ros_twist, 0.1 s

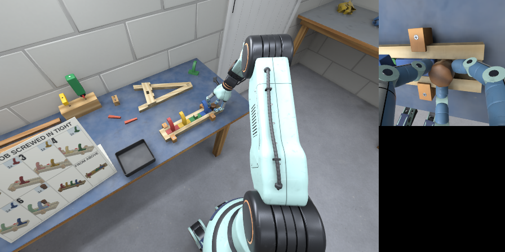R 516 -276 46, 18 29 -94, -51 -79 -34, 29, tips 0 -22 146, 19 13 146, -19 11 146. Base. Camera 34 172 760, 50 -30 -82, -51 -86 0

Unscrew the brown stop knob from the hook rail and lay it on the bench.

twist: {linear: {x: 0.002, y: 0.005, z: -0.002}, angular: {x: 0.04, y: -0.10, z: 2.27}}
gripper: {position: 0.013}
thumb: {thumb_x: 0.000, thumb_y: 0.011, thumb_z: 0.000}
index: {index_x: 0.000, index_y: 0.000, index_z: 0.000}
middle: {middle_x: 0.015, middle_y: 0.000, middle_z: -0.010}
cmd_vel: {linear: {x: 0.000, y: 0.000}, angular: {z: 0.00}}
